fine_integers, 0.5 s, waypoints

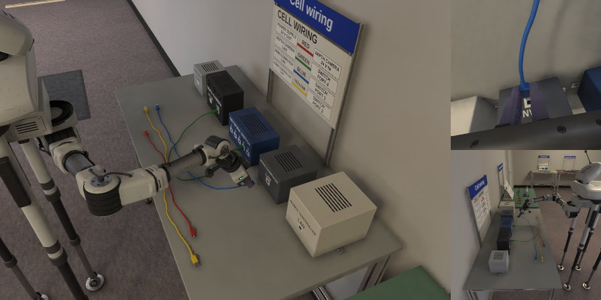R 795 -255 68, 50 -2 -86, 4 100 0, 14. Base. Camera 376 -1055 999, 29 70 -66, 92 -38 0
79511,-25513,6830,582,26149,-183,1380,0,0,0

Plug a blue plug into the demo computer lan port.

81219,-25574,5630,-114,26072,-41,0,-29,2,-5
